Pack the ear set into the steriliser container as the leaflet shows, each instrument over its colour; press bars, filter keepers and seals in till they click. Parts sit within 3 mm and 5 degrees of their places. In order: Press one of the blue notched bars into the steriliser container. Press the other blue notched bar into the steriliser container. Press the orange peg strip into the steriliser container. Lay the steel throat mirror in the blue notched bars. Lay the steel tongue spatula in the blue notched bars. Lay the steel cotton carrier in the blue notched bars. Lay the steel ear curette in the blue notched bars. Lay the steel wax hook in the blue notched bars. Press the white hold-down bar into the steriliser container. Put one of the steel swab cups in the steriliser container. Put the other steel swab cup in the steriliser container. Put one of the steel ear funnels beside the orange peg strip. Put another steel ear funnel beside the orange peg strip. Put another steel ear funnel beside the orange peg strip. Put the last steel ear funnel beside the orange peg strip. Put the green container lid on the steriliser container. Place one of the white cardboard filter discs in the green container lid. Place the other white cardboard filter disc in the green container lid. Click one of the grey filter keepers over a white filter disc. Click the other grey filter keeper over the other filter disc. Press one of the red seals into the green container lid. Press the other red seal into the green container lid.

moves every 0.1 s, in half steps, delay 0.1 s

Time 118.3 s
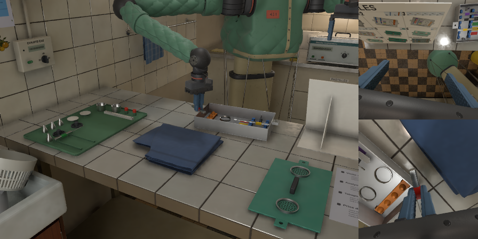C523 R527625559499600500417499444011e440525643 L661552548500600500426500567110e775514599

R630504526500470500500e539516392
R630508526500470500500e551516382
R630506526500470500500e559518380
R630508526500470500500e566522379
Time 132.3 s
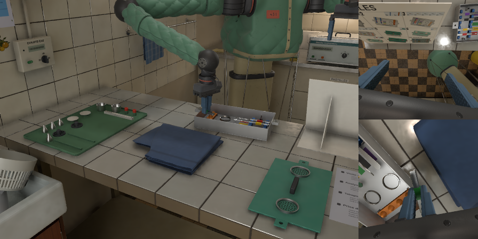C523 R535626553500600500424500435011e444527633 L661552548500600500426500567110e775514599

R631508515500470500500
R629508516500470500500
R624508516501472498500
R617508517501474498500e572516395
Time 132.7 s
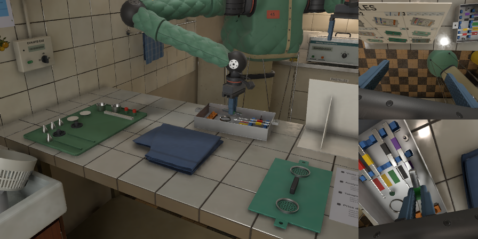C523 R563628556500600500440499420011e454529611 L661552548500600500426500567110e775514599

R605506515500476500500e571514404
R584502511500480500500e564514423
R567502510500484500500e554510438
R546502508498490499500e540508457
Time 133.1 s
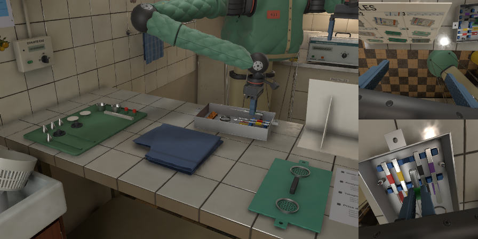C523 R584630559500600500454500411011e468532592 L661552548500600500426500567110e775513599

R527500505498494499500
R513498505
hold
hold
